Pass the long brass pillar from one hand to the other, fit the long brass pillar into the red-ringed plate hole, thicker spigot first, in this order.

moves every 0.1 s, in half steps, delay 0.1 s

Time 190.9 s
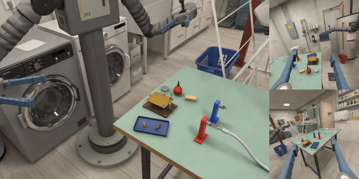C535 R419599388599507509509501400124e328605460 L547594508450507413421538548124e522632608

hold
R507502500501502503500 L499500497
R521506502502504508460 L499502494502500501460
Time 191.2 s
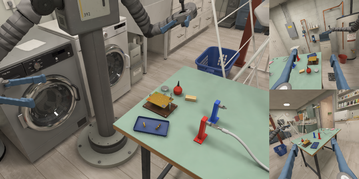C535 R419599388599507509509501400124e328605460 L547594508450507413421538548124e522632608

R544512506505506518460 L497502486502502501460
R574520509506510526460 L493504478503502502460
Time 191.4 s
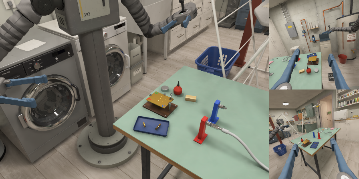C535 R422600388599511508508502400098e328604460 L546594507450507414421538549084e522632607

R596524512510514536460 L491506470506504502460
R609530513511516541468 L491506467506504502460
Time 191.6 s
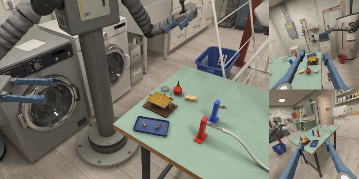C535 R429602389598520505504505400065e327603459 L546594505449508414421537550049e523632606

R614530514511518544500 L490506464506504502475
R616532514511518544500e515438431 L490506464505504503500
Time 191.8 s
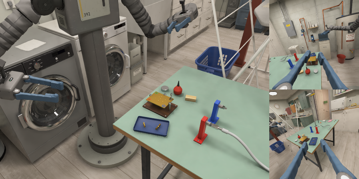C535 R438605390595531502499509400048e327599455 L545595502448509415422535552024e525632605

R616532514511518544500e532438420 L489508463506504502500
R616530514511518544500e555450414 L490508464506502502500
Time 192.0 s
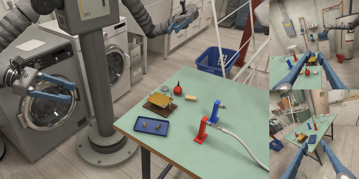C535 R448607391590543499493512401048e330594448 L544595499447510416422534553024e526632603

R614530514511520544500e580470414 L490506464506502502500
R614530514510520546500e606490415 L490506464505502503500
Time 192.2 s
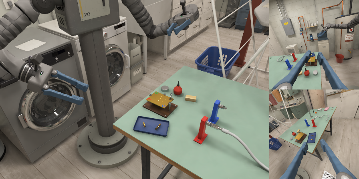C535 R457610392584554497487514402048e335591441 L543596496446511416423533554024e527632601

R615530512510520546500 L490506464505504503500
R616528511510520546500 L489508463508504503500
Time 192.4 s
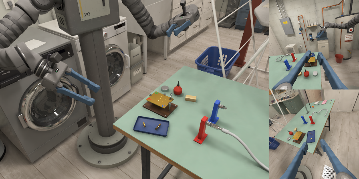C535 R467613394577564495480516403048e345591434 L542596493445512417423531556024e528632599

R616528511509520544500 L489508463506504502500
R615530512509518544500 L491506463506504502500
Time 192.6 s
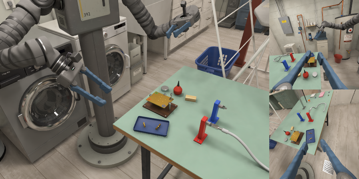C535 R476615394568573493473516405048e357591428 L541597490444513418424529557024e530631597

R613536516510518546500 L491506463506504502500
R610542516510518546500 L490506464506504502500e510500468
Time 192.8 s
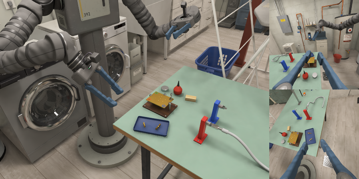C535 R485618395558581493467515407048e371590423 L541597487443514419424528559024e531631594

R605552516510518546500 L490506464506502502500
R599562514510518546500 L490508464507502504500
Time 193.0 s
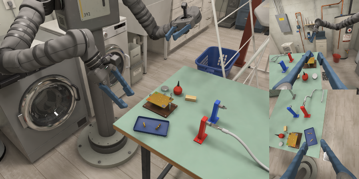C535 R494622397547588493460514409048e386588420 L540598484442515420425527560024e532631591

R592572514510518546500e673454498 L490506464507502504500
R585580514510518546500e669444511 L490508464506504502500
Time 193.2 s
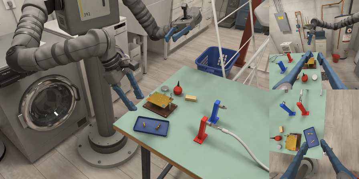C535 R502628398535594495454512412048e400585420 L539599481441516421425524561024e532631589

R577588511509518544500e670448528 L489506463506504502500
R569596508509518544500 L490506464506504502500
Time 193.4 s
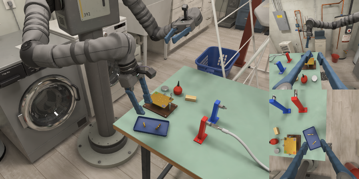C535 R509635399522597496449508414048e414580421 L538599478440517422425523562024e534630587

R559596509508516539500 L489506466505502503500
R550594508506512533500 L491506470506502502500
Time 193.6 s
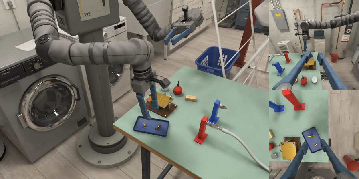C535 R514643399510600499444504417048e428577426 L537600476439518423426522564024e534630584

R538580509504508522500 L492506476
R527560506 L495502482503502502500
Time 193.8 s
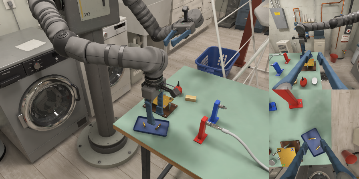C535 R518650400501600501441501419048e441577433 L537600473438519423426520564024e535629582

R517540504 L496502488
hold
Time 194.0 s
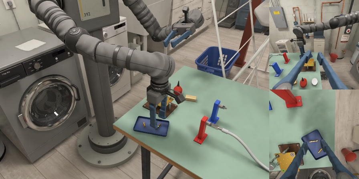C535 R519654400500600501441500419048e446577437 L536600472438519424426519565024e535629581

hold
R502504501498500499500
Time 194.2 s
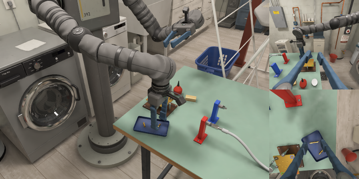C535 R520655400500600501441500419048e447577438 L536600472438519424426519565024e535629581

hold
hold
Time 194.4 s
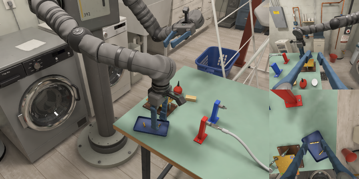C535 R520655400500600500441500419048e446578438 L536600472438519424426519565024e535629581

hold
R500500500500500500493
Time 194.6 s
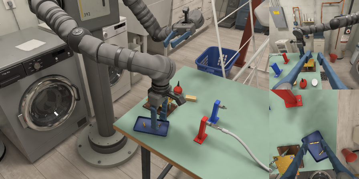C535 R520655400500600500441500419048e446578438 L536600472438519424426519565024e535629581

R500504500
R499508502
R499512502
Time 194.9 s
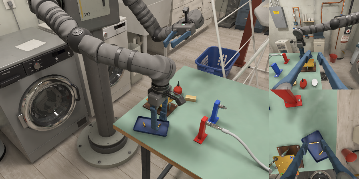C535 R520656400500600500441500419047e446578438 L536600472438519424426519565024e535629581

R498514503
R497514501
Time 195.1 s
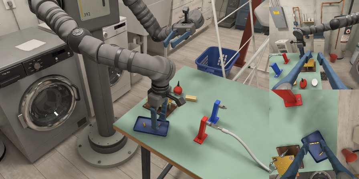C535 R520657400500600500441500419041e446579438 L536600472438519424426519565024e535629581

R499514502
R497514501
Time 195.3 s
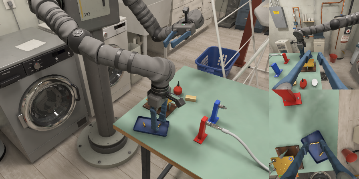C535 R519658401500600500441500419041e446579438 L536600472438519424426519565024e535629581

R499514502
R500514500
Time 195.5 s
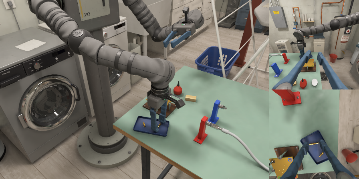C535 R519659401500600500441500419041e446580438 L536600472438519424426519565024e535629581

R500512500
R500512500
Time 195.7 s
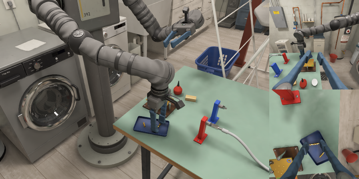C535 R519660401500600500441500419041e447580439 L536600472438519424426519565024e535629581

R500510500
R500500500
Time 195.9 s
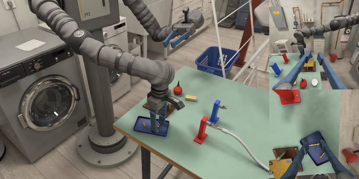C535 R519660401500600500441500419041e447580439 L536600472438519424426519565024e535629581

hold
hold
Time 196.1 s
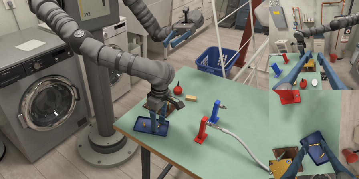C535 R519660401500600500441500419041e447580439 L536600472438519424426519565024e535629581

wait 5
R500502500500500500490
R500502500500500500490
R500502500500500500490
hold
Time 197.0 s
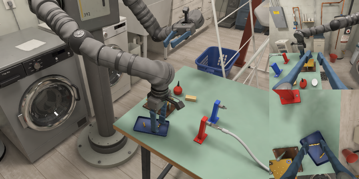C535 R519660401500600500441500419041e447580439 L536600472438519424426519565024e535629581

hold
hold
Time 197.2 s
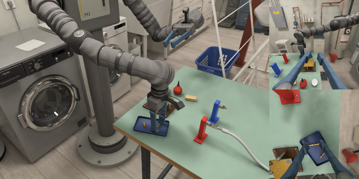C535 R519660401500600500441500419038e447580439 L536600472438519424426519565024e535629581

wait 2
R500500500 L499502494
R500496500 L496502488502502501500
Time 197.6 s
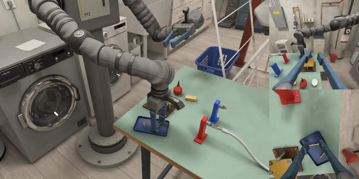C535 R519660401500600500441500419038e447580439 L536600472438519424426519565024e535629581

R500490500 L492504476503502502500
R500484500 L490506464506504502500
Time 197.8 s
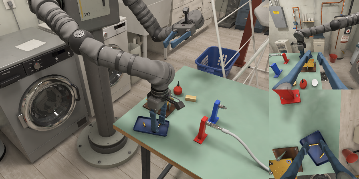C535 R519660401500600500441500419038e446580439 L536601470437519425427518566024e536629580

R500474500501502498500 L487508455508504503500
R501466503506502494500 L486508452509506504500
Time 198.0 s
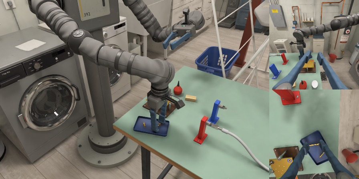C535 R519658401500600500441500420038e446580438 L535601467436520426427517567024e537628577

R502452508515506486500 L486510449509506504500
R502440511524508475500 L486510449508506503500
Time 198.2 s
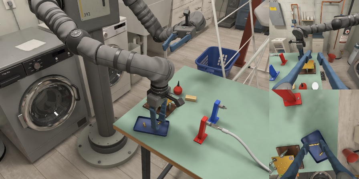C535 R519655401503600502440503420038e443579436 L534602463434521428429514569024e538627573

R502430516530512470504 L484510448508504503500
R502426518535512466500 L484510448508504503500e502490451
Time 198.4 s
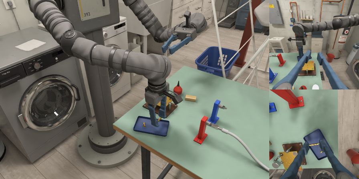C535 R520650402511599509438514423038e437579431 L532603458433522429430512570024e539626569

R503424524538514465500 L484508448509504504500e503488449
R501424527538514465500 L486508449509506504500e503486449
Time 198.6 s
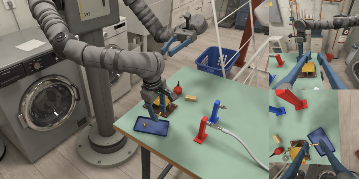C535 R520644404521596519437528427038e431580428 L531604454432523431430509571024e539625565

R501424530536514464500 L486508449509506504500
R501426534535512466500 L486510449509506501500
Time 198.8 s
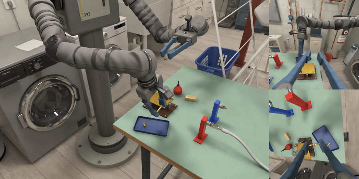C535 R520638407531591527438541433038e425582426 L530604450430524433432506573024e539624561

R499428538535512466500 L486510449509504501500
R498430542536512464500 L485510451508504503500
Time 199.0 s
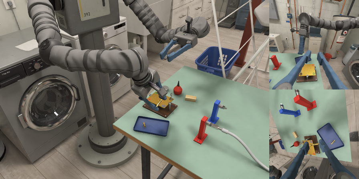C535 R520632410541585534440553440038e420584425 L529605446429526434433504574024e540622557

R497432544536512464500 L485508451508504503500
R497434547536512464500e441566513 L486508449508504503500
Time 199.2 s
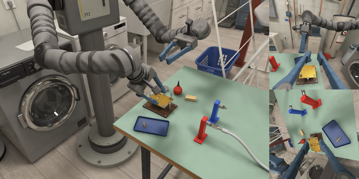C535 R520626413550577540444564447038e414589424 L527606442428526436434502575024e540620553

R498436549536514464500e447572522 L486510449509504504500
R497438551535514466500 L486510449509504504500
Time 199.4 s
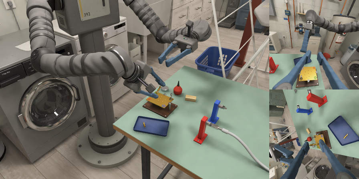C535 R520621417559567545449574456038e410594426 L526606438427527437435500576024e540619549

R496442548534512467500 L486508452508504503500
R497448544529510471500 L488508458506504502500
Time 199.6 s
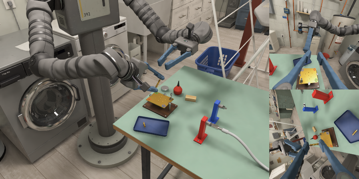C535 R520616421566557549455582465038e406600428 L525607434426527439436497577024e540617545

R498460532523508477500 L491506467506504502500
R498472521516506484500 L493504478
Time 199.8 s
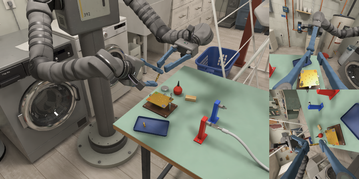C535 R520612424571549550460587472038e403604430 L524608431425528441437495578024e540615542

R499484512 L496502488
R499494504505500496500
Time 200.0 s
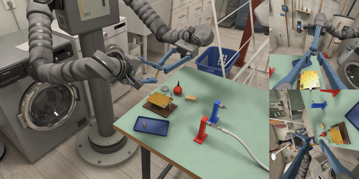C535 R519610425574545551463590476038e402606431 L524608430424528441438494578024e540614540

hold
hold
